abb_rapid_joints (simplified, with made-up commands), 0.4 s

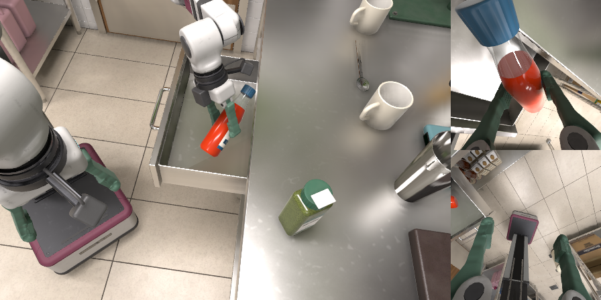R joints 104 -4 15 -157 110 -150, 517 79 1132, 0 0 -100, 0 -100 0, 100. L joints 6 67 98 -120 76 -76, 429 423 923, 40 7 -91, 91 5 40, 47. Torso joints 768. Camera 746 117 1553, -36 36 -86, 61 79 8
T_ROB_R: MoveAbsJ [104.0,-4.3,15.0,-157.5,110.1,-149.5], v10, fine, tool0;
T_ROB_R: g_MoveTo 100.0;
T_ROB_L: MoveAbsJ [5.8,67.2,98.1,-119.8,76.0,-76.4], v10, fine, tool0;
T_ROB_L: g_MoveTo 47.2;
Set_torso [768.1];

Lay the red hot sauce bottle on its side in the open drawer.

T_ROB_R: MoveAbsJ [103.4,-4.3,16.3,-157.6,110.8,-149.3], v20, fine, tool0;
T_ROB_L: MoveAbsJ [0.4,66.5,95.1,-111.5,72.0,-67.7], v150, fine, tool0;
T_ROB_L: g_MoveTo 39.9;
